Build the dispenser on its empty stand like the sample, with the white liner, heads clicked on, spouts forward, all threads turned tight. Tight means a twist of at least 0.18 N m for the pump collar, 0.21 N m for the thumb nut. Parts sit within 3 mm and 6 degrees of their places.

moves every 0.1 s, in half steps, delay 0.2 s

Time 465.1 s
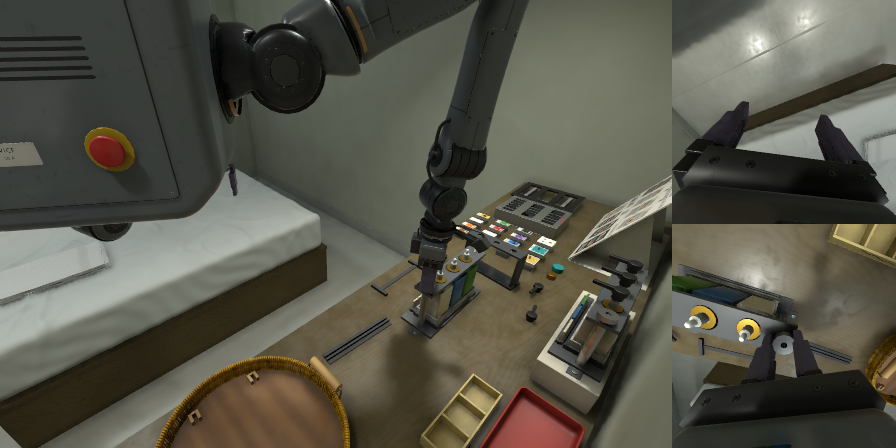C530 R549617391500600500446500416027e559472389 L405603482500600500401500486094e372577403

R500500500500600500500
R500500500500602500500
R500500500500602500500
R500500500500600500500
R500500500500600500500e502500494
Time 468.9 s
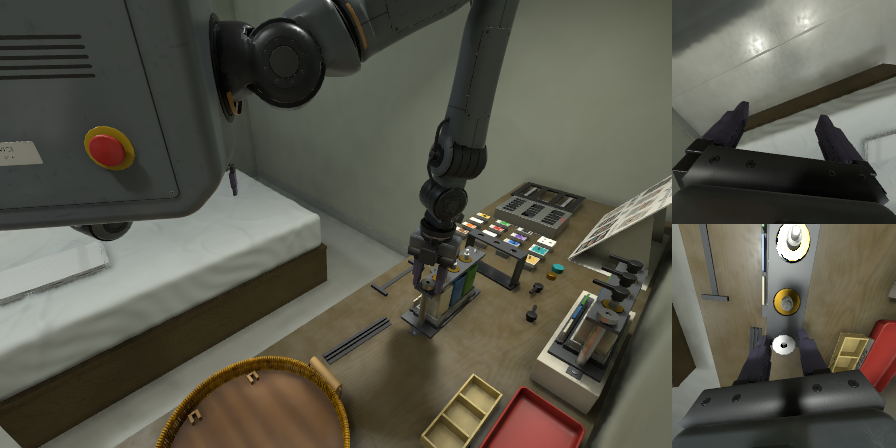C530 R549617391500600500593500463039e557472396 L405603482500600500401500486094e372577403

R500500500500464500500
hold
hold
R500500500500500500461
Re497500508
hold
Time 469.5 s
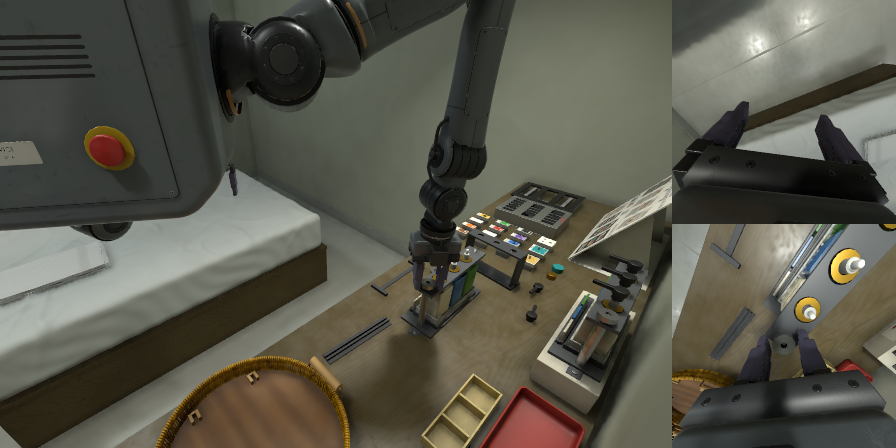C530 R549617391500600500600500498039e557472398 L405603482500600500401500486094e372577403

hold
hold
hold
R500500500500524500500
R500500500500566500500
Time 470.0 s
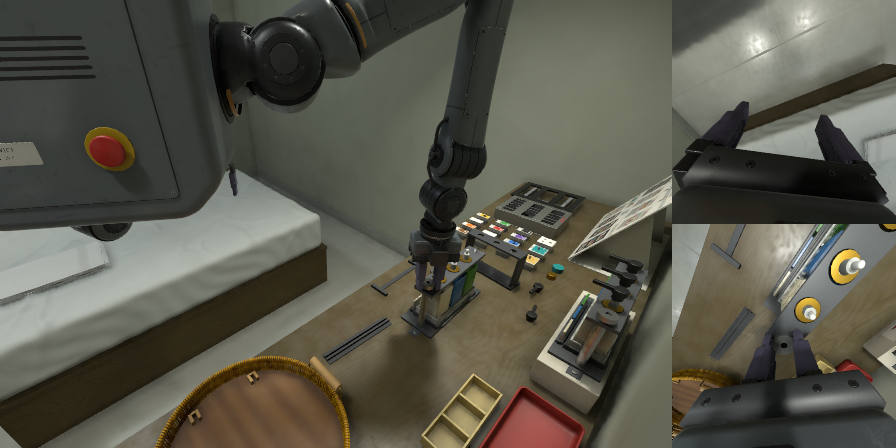C530 R549617391500600500600500498027e556472399 L405603482500600500401500486094e372577403

R500500500500594500500
R500500500500602500500
R500500500500602500500
R500500500500602500500
R500500500500602500500
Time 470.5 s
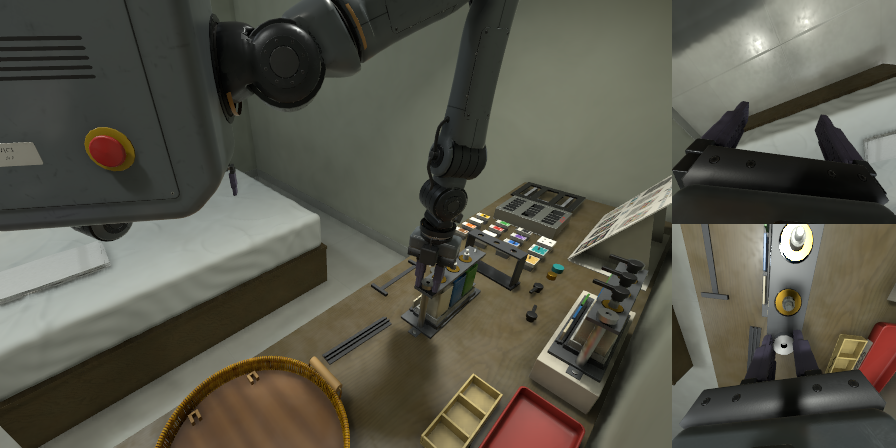C530 R549617391500600500573500432027e558472395 L405603482500600500401500486094e372577403

R500500500500602500500
R500500500500602500500
R500500500500600500500
R500500500500602500500
R500500500500602500500
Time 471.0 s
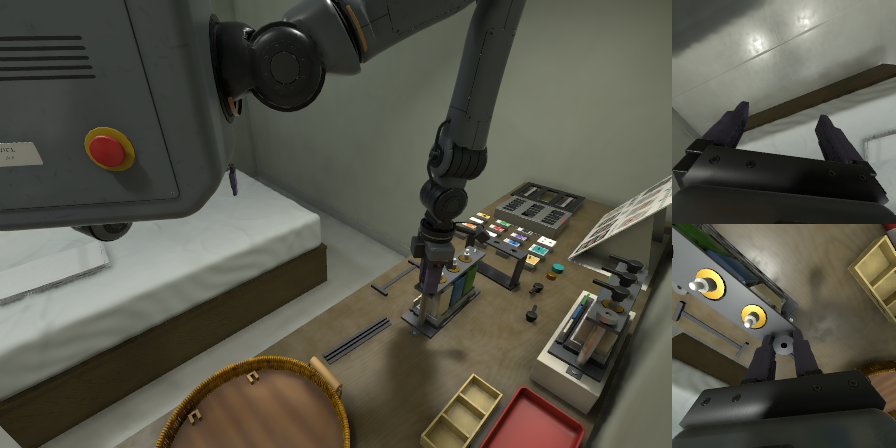C530 R549617391500600500484500401027e559472390 L405603482500600500401500486094e372577403

R500500500500602500500
R500500500500602500500
R500500500500602500500
R500500500500602500500
R500500500500602500500
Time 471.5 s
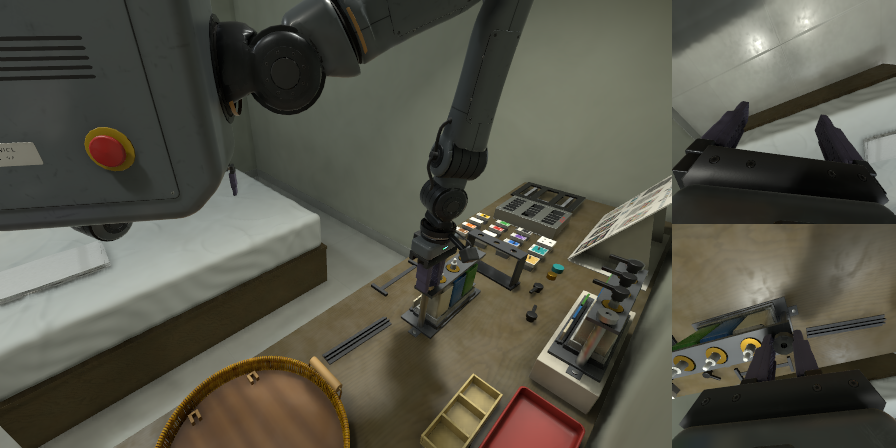C530 R549617391500600500406500467027e559472386 L405603482500600500401500486094e372577403

R500500500500602500500
R500500500500602500500
R500500500500602500500
R500500500500578500500
R500500500500538500500
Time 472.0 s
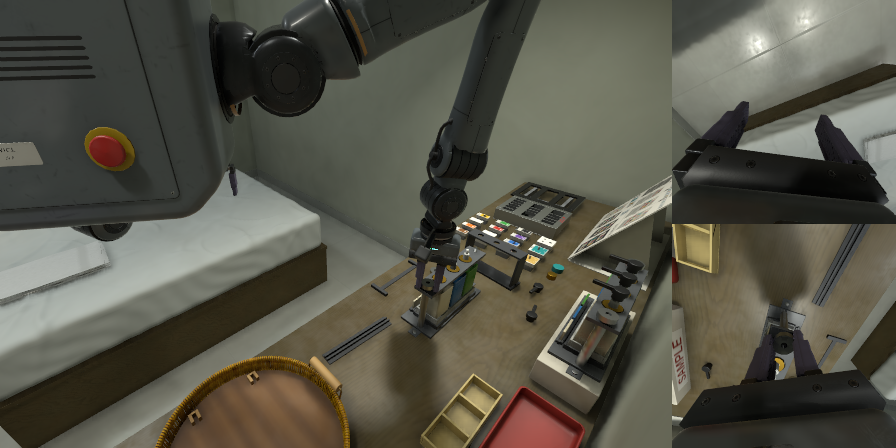C530 R549617391500600500420500560027e560473382 L405603482500600500401500486094e372577403

hold
hold
R500500500500498500512
hold
R500500500500500500500
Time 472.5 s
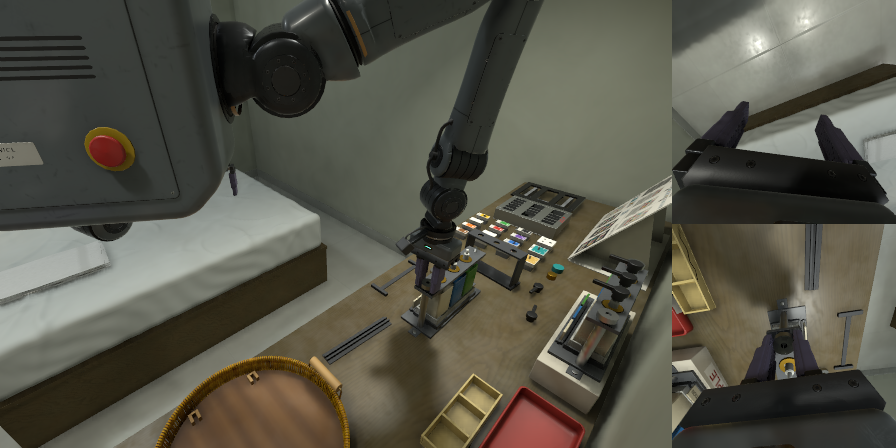C530 R549617391500600500431500573027e560473382 L405603482500600500401500486094e372577403

hold
R500500500500492500500
R500500500500456500500
R500500500500418500500
R502500501500402500500
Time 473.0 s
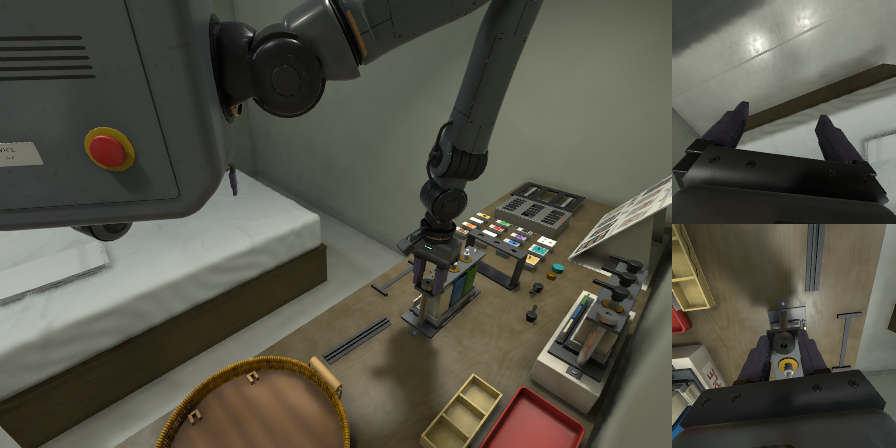C530 R549618391500600500421500562039e560473382 L405603482500600500401500486094e372577403

R502500501500400500500
R500500500500398500500
R500500500500398500500
R500500500500398500500
R500500500501398498500
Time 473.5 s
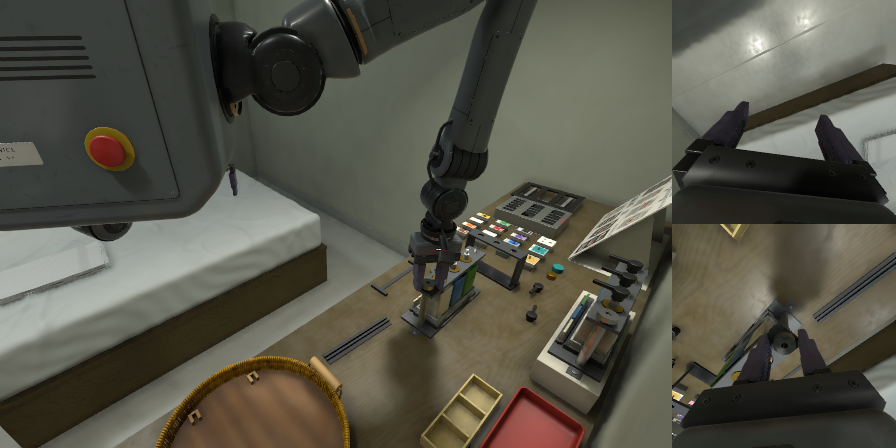C530 R549618391500600500405500470039e559473386 L405603482500600500401500486094e372577403

R500500500501398498500
R500500500500398500500
R500498500500400500500e495498519
R500498500500400500500
R500500500500398500500
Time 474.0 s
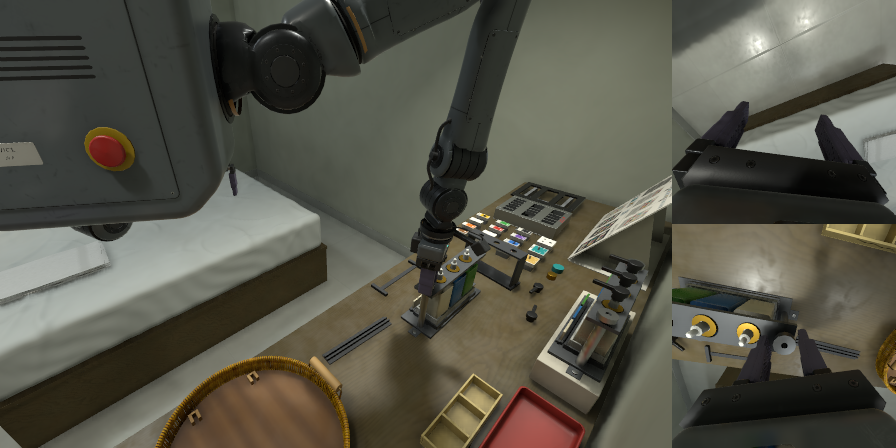C530 R549617391500600500481500402039e559472390 L405603482500600500401500486094e372577403

R500502500500398500500
R500500500500398500500
R500500500500398500500
R500500500500398500500
R500500500500398500500
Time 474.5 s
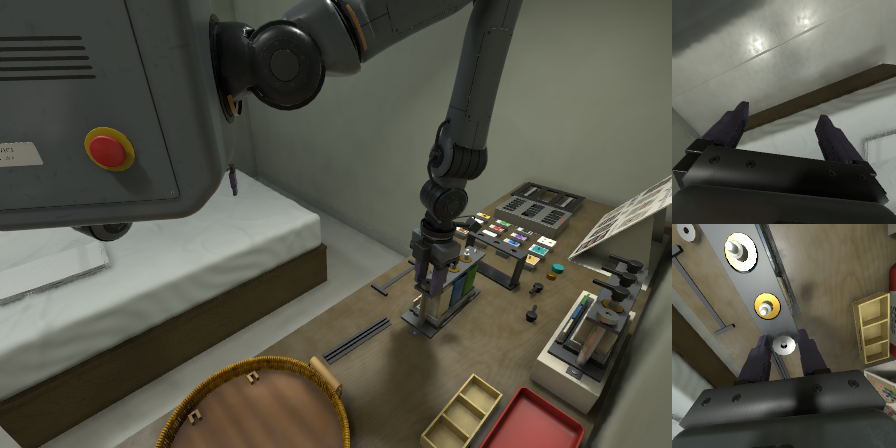C530 R549617391500600500571500430039e558472394 L405603482500600500401500486094e372577403

R500500500500400500500
R500500500500406500500
R500500500500442500500
R500500500500480500500
hold
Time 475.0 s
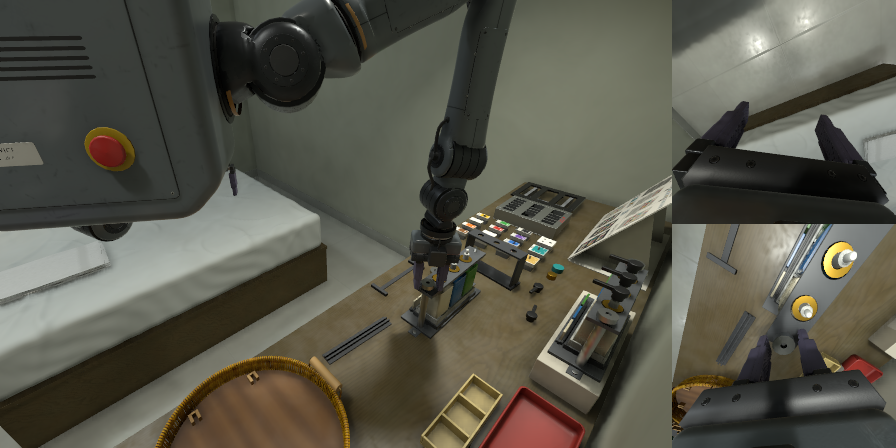C530 R549617391500600500600500496039e557472398 L405603482500600500401500486094e372577403

R500500500500500500461
hold
hold
hold
hold
hold
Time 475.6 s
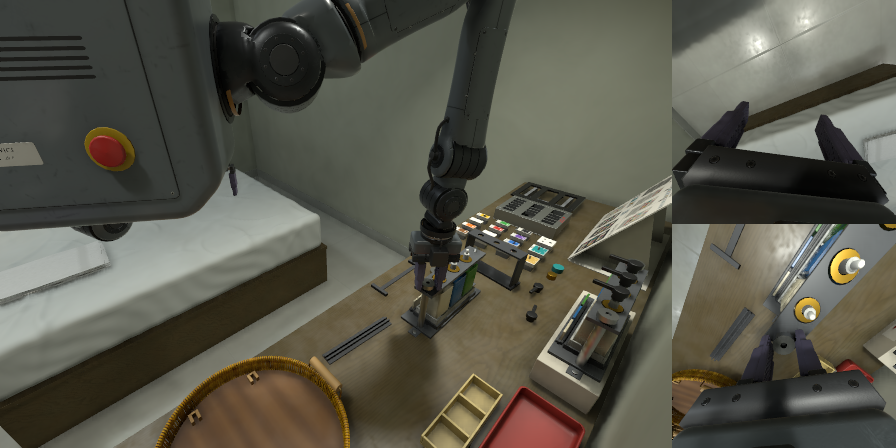C530 R549617391500600500600500498028e557472398 L405603482500600500401500486094e372577403

R500500500500508500500
R500500500500544500500
R500500500500582500500
R500500500500600500500
R500500500500602500500
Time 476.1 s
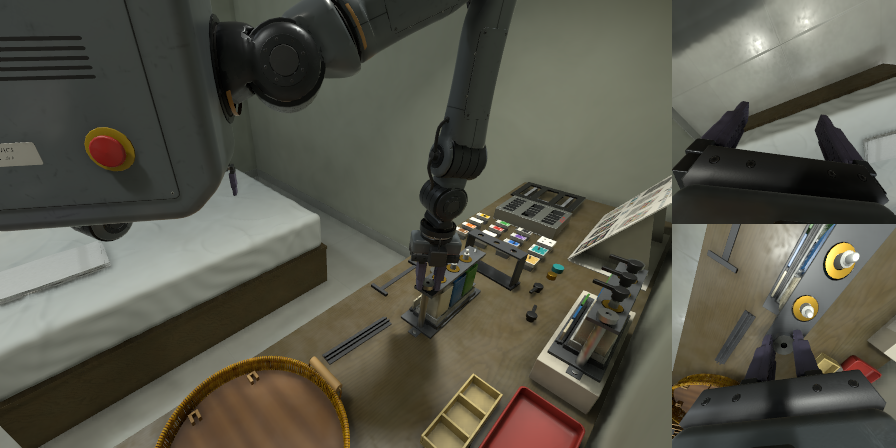C530 R549618391500600500597500474027e557472396 L405603482500600500401500486094e372577403

R500500500500602500500
R500500500500602500500e503500492
R500500500500602500500
R500500500500602500500
R500500500500602500500
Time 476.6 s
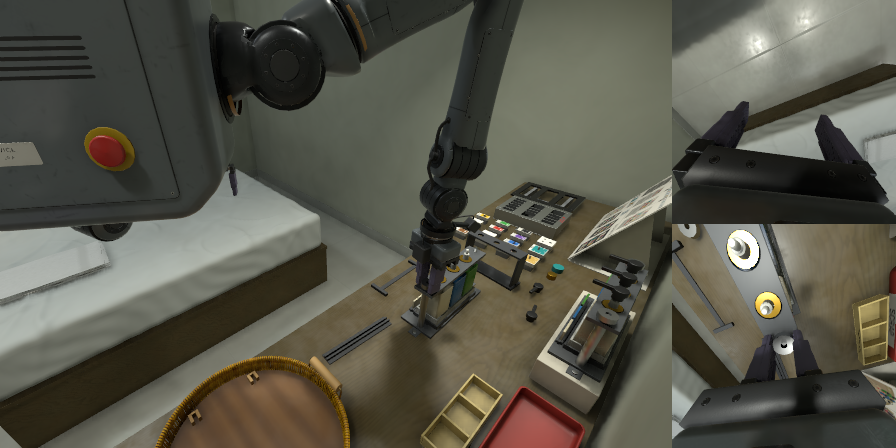C530 R549618391500600500523500403027e558472393 L405603482500600500401500486094e372576403

R500500500500602500500
R500500500500602500500
R500500500500600500500
R500500500500602500500
R500500500500602500500
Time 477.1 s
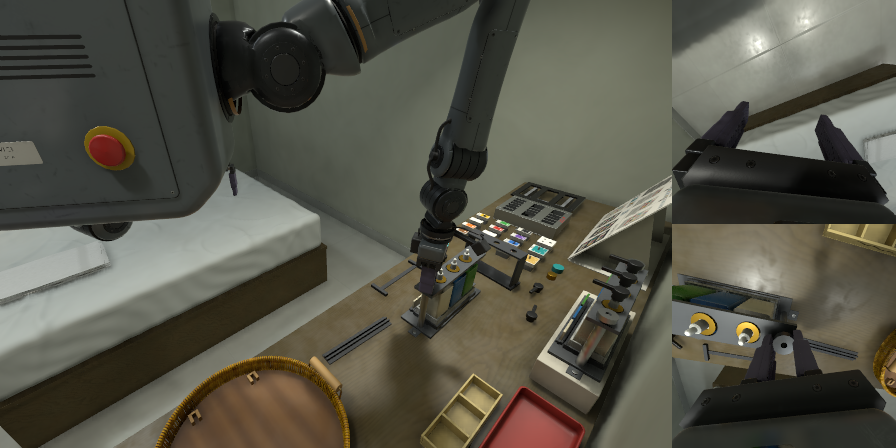C530 R549618391500600500439500421027e559473389 L405603482500600500401500486094e372577403

R500500500500602500500
R500500500500602500500
R500500500500602500500
R500500500500602500500
R500500500500602500500
